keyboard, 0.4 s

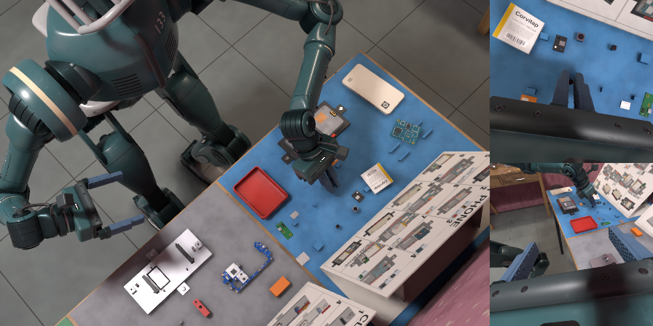R -308 1199 408, 85 32 41, 48 -18 -86, 110. L 135 1371 489, 40 83 -37, -68 0 -73, 9. Base. Camera 1400, -5 93 37, 100 5 0

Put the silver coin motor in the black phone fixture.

L> a36 r21 w45 e1 x1
